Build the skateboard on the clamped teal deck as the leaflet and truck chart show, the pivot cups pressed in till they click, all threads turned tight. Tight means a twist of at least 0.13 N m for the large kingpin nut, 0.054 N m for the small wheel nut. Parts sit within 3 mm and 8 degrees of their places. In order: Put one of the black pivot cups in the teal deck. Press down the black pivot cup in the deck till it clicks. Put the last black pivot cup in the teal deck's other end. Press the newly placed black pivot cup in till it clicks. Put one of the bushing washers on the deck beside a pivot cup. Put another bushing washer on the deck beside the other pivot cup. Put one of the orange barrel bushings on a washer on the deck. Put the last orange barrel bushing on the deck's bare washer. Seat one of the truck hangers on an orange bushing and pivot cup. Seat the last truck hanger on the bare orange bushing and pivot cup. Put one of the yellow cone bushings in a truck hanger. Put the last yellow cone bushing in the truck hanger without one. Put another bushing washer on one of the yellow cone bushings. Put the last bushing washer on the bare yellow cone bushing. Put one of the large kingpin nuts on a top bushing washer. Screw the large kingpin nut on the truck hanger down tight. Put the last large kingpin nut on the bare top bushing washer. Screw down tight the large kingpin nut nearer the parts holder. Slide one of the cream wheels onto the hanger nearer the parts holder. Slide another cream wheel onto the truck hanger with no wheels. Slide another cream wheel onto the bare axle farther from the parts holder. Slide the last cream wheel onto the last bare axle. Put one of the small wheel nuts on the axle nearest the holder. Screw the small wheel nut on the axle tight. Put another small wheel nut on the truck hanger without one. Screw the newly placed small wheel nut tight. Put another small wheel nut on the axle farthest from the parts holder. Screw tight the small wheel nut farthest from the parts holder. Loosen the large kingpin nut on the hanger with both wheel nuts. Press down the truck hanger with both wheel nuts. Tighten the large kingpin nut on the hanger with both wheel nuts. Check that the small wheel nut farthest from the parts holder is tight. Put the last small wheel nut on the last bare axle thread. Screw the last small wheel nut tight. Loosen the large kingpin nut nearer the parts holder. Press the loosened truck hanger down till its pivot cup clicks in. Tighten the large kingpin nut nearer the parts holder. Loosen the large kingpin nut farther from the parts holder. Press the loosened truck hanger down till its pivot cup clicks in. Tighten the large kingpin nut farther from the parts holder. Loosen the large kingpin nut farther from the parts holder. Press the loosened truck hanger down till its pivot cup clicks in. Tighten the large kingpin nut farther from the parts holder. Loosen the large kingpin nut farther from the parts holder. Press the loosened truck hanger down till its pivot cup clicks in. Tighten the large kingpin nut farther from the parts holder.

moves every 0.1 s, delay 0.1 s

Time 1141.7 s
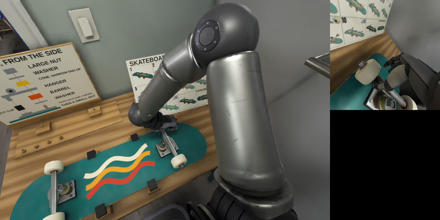C551 R503631330500600500590500543034t513507604i512569605m505536562r492534555e523526305 E475552

Rt500508501
hold
Rt501510500
Rt501511500
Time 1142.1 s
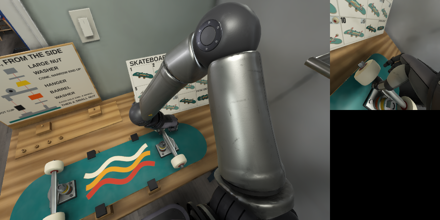C551 R504631330500600500590500543035t512505605i512569605m505536562r492534555e523526306 E475552

Rt501512500
hold
R503500501t500513499
R505500502t500513499
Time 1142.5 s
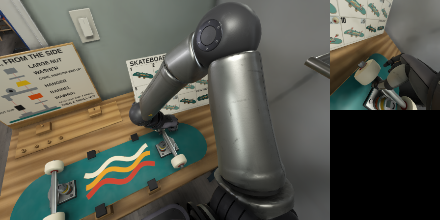C551 R504631330500600500590500543035t513506605i512569605m505536562r492534555e523526306 E475552

Rt500514499
hold
Rt501515499
R503499501
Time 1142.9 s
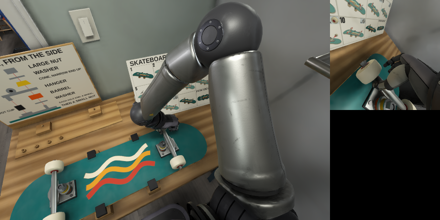C551 R505631330500600500590500543034t512507605i512569605m505536562r492534555e524526306 E475552

Rt501515499
hold
Rt502516498
hold
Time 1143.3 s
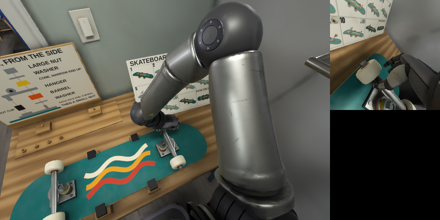C551 R505631330500600500590500543034t512507605i512569605m505536562r492534555e524526306 E475552

R501500500t502514499i500502500
R497500498t502514499
R492499496
R488499495
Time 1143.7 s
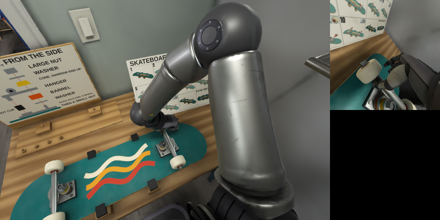C551 R504631330500600500590500543033t513508604i512571605m505536562r492534555e523526306 E475552

R488499495t501510499
R492499496t501505499
Rt500501500
Rt499492501
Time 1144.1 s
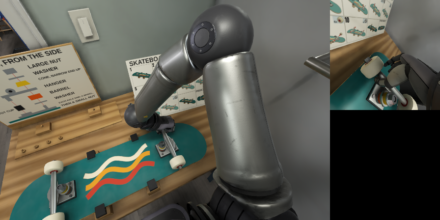C551 R501631328500600500590500543022t514519604i512571605m505536562r492534555e521527305 E475552

Rt499489501
Rt499489500
hold
Rt500497500
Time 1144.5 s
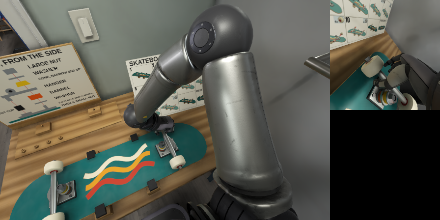C551 R500631328500600500590500543031t513510604i512571605m505536562r492534555e520527305 E475552

R496500498
R491500494
R487500492
R486499492
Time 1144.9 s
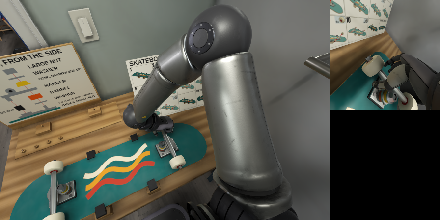C551 R499631328500600500590500543034t513507604i512571605m505536562r492534555e520527305 E475552

R488499493
R492499495
R495500497
R496500498
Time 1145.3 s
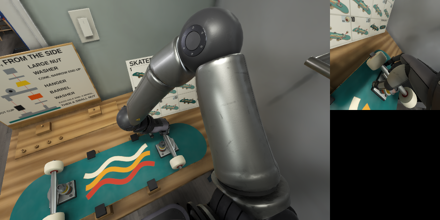C551 R496631325500600500590500543034t513507604i512571605m505536562r492534555e517527305 E475552

hold
R498499498
hold
hold
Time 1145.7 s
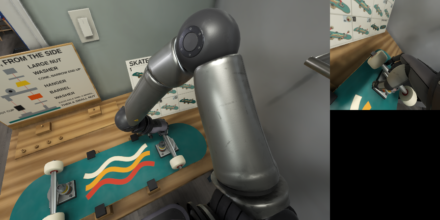C551 R495631325500600500590500543035t513507604i512573605m505536562r492534555e516528305 E475552

hold
hold
Ri501498500
Ri501497500
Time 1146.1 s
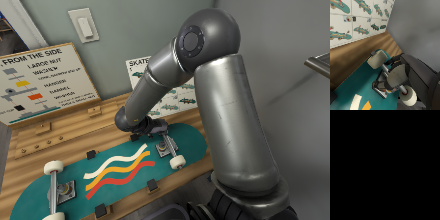C551 R495631325500600500590500543035t513507604i512573605m505536562r492534555e516527305 E475552

hold
Ri500497501
hold
hold
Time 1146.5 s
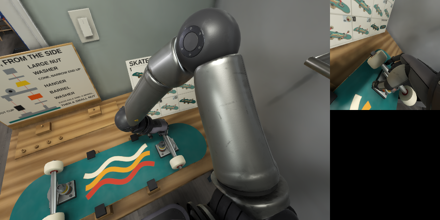C551 R495631325500600500590500543035t513507604i513573605m505536562r492534555e516527305 E475552

Ri500496500
hold
hold
hold
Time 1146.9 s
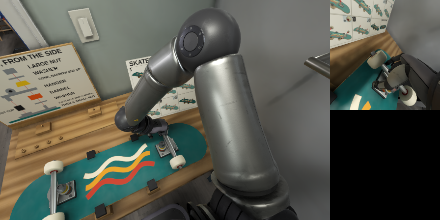C551 R495631325500600500590500543035t513507604i513572606m505536562r492534555e516527305 E475552

hold
hold
hold
Ri500496499
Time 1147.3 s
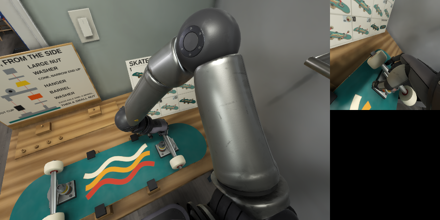C551 R495631325500600500590500543035t513507604i513572606m505536562r492534555e516527305 E475552

hold
hold
hold
hold
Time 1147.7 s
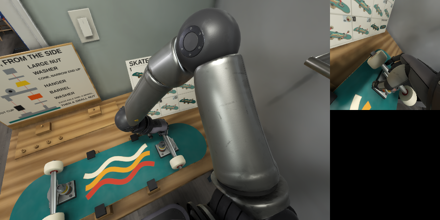C551 R495631325500600500590500543034t513507604i513572605m505536562r492534555e516527305 E475552

hold
hold
hold
Ri499496501
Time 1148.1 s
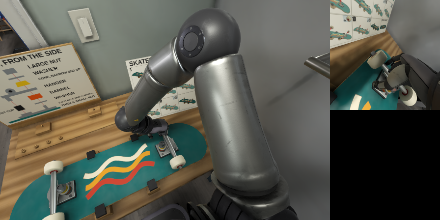C551 R495631325500600500590500543035t513507604i513572605m505536562r492534555e516527305 E475552

hold
hold
Ri500496500
hold
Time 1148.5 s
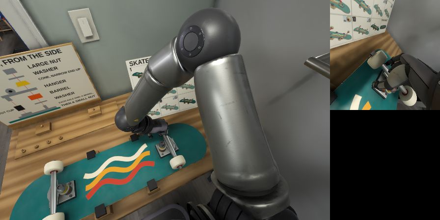C551 R495631325500600500590500543035t513507604i512572606m505536562r492534555e516527305 E475552

hold
hold
Ri501496500
R498499498
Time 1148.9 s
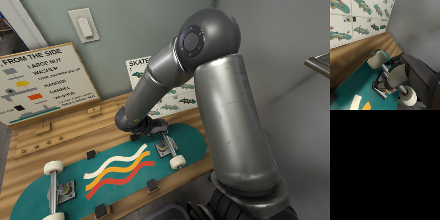C551 R495631325500600500590500543035t513507604i512572605m505536562r492534555e516527305 E475552

R497499497
R496499497
hold
hold
